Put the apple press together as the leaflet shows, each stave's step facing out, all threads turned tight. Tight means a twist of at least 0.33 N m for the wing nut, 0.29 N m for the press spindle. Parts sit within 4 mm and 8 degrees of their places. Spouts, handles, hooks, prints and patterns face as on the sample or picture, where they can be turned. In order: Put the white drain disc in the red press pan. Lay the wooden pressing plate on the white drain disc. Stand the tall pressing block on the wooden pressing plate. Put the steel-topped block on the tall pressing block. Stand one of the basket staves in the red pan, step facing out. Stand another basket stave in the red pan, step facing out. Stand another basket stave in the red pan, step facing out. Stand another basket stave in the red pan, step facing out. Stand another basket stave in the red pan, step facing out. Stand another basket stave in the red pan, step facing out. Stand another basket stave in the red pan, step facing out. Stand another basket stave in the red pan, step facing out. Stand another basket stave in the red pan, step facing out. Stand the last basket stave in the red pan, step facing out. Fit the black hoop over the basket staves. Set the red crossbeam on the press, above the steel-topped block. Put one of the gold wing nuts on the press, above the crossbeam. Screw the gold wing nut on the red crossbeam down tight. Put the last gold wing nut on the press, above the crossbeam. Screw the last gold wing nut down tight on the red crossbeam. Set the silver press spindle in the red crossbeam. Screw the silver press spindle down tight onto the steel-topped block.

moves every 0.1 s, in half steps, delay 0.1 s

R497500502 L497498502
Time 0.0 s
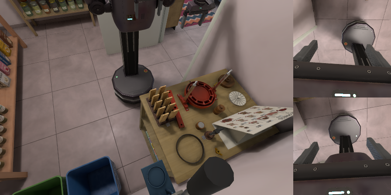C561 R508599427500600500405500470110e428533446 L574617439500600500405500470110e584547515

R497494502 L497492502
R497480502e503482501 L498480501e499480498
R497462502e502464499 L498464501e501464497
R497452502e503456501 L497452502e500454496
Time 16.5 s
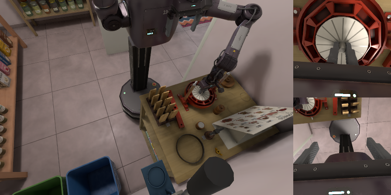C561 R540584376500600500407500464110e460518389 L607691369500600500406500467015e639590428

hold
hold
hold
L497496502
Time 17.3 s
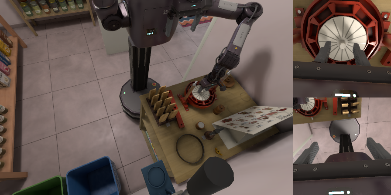C561 R540584376500600500407500464110e460518389 L608685369500600500406500467057e639589429

L572444486e503472519
L592444481e499464510
L603456479e498472504
L602472481e497486495
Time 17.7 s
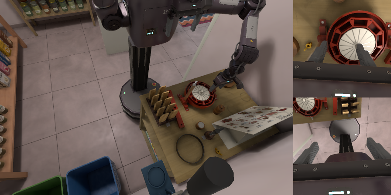C561 R540584376500600500407500464110e460518389 L626673365500600500406499467066e640583434

L595492500e500498504
L590508525e505506518
L584520555e509512544
L576526580
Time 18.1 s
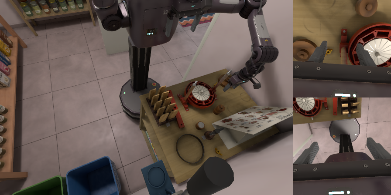C561 R540584375500600500407500464110e459518389 L647673367499600500406499467066e641581436

L565530593
L560530599
L557532599
L553534597
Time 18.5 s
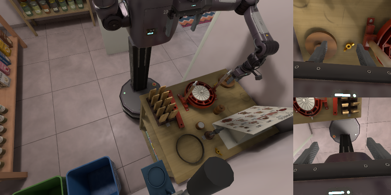C561 R540584376500600500407500464110e459518389 L663680388500600500406499467066e642586452

L548538588
L541540574
L523538547
L508532519
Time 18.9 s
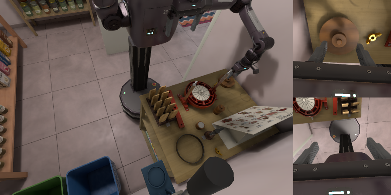C561 R540584376500600500407500464110e459518389 L673689405500600500406500467066e641590465

L500518504
hold
hold
hold
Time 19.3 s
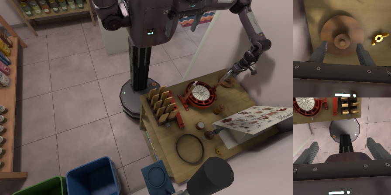C561 R540584375500600500407500464110e459518389 L674693406500600500406500467066e641591465

hold
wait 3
L498498501
hold
L498498501
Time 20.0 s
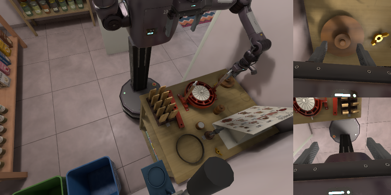C561 R540584376500600500407500464110e459518389 L674693406500600500406500467066e641591465

hold
L497508502500498500500
L495528503
L494538502
L496538500
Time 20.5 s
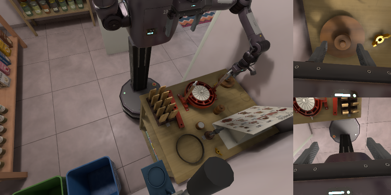C561 R540584376500600500407500464110e459518389 L674696406500600500406500466066e641591463

L498528501500500500460
L498514501500500500460
L498502501500500500460
hold
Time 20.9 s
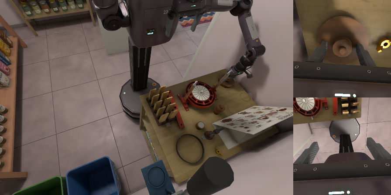C561 R540584376500600500407500464110e459518389 L674703406499600500406500466066e642592460

hold
L497498502499500498460
L497498502499500498460
L497498502500500500490
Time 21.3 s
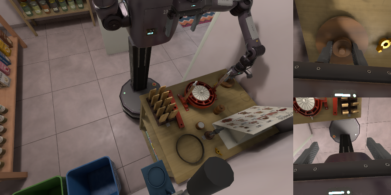C561 R540584376500600500407500464110e459518389 L674703406500600500406500466042e642592460

L498498501500500500490
L497498499500500500490
hold
hold
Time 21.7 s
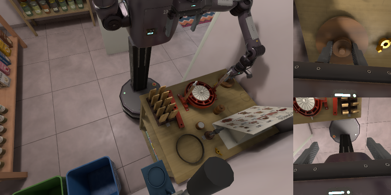C561 R540584376500600500407500464110e459518389 L673703406499600500406499466042e642592460

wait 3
L495476496
L493454485
L483438459499502498500
L471432430501504497500
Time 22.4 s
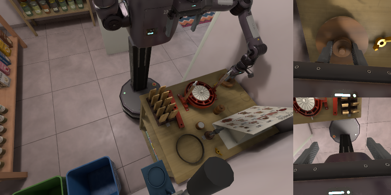C561 R540584376500600500407500464110e459518389 L673698405499600500406499466042e642592461

L465432409502506499500
L460438402500504500500
L454446403500504500500
L447452408500504500500
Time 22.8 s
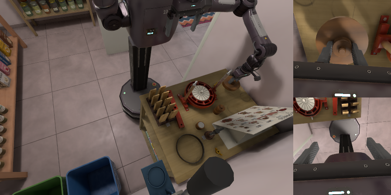C561 R540584375500600500407500464110e459518389 L666685387500600500405500469042e642588451

L436456413500504500500
L425460418498504501500e488478429
L413466428497504499500e486476438
L402472444499506498500e485478448
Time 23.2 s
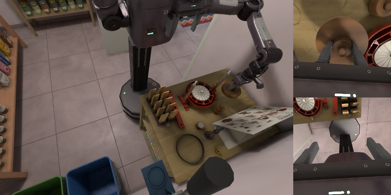C561 R540584376500600500407500464110e459518389 L653676367500600500404500472042e641584436

L392480473e488474467
L386484500500504500500e494480487
L387490528500504500500e500492504
L392498544501504502500
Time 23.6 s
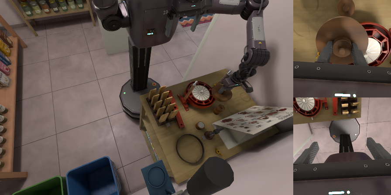C561 R540584375500600500407500464110e459518389 L630671359501600500403501475042e639579429

L406510542499504503500
L423522536501504502500
L455530522
L481530508500502500500
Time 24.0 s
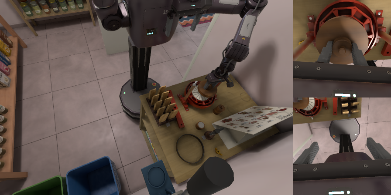C561 R540584376500600500407500464110e460518389 L610674368500600500402500478042e639581430

L495520503
hold
hold
hold
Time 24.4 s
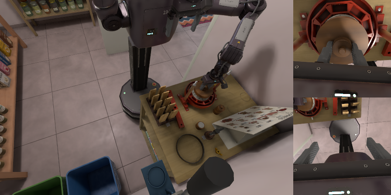C561 R540584375500600500407500464110e460518389 L608679369500600500402500479042e639583429

hold
L497502499
L497506499
L497508502
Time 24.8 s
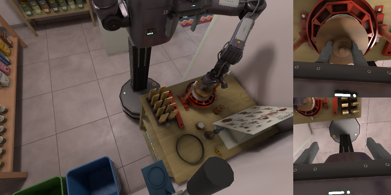C561 R540584376500600500407500464110e460518389 L607679369500600500402500479042e639583429

L497508502498500501500
L498508501
L498508501
L498508501
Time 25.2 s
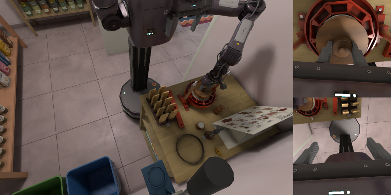C561 R540584376500600500407500464110e460518389 L607681369500600500402500479042e639584429

L498508501
L497508502
L497508502
L498508501
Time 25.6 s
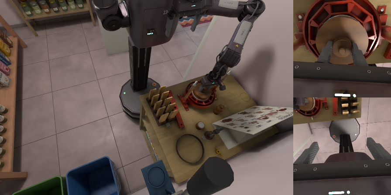C561 R540584376500600500407500464110e460518389 L607684369500600500402500479042e639585429

L498508501
hold
L497500502
hold
hold
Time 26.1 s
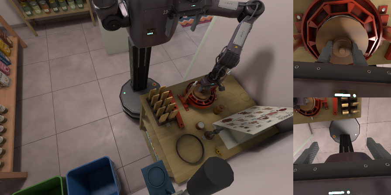C561 R540584376500600500407500464110e460518389 L607685369500600500402500479042e639586428

L498498501
hold
hold
hold
L498498501500500500522
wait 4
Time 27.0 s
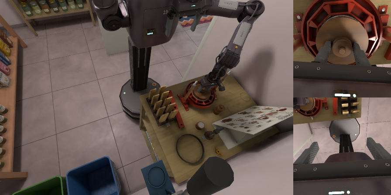C561 R540584376500600500407500464110e460518389 L607685369499600500402499479058e639586428

hold
hold
L497482502
L498462501
L508452490
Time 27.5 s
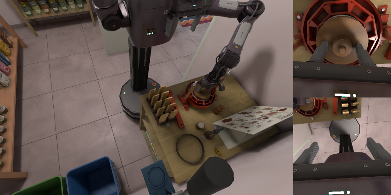C561 R540584376500600500407500464110e460518389 L607684369499600500402499479064e639585429

L521454477501502497508
L543466456502506499500
L565482434500506500500
L576500422500506500500e480492446
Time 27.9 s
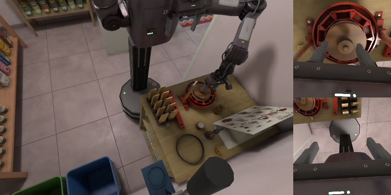C561 R540584376500600500407500464110e460518389 L613675363500600500402500481064e639582428

L578514421500508500500
L575522428499508498500
L569532441499506498500
L547536462
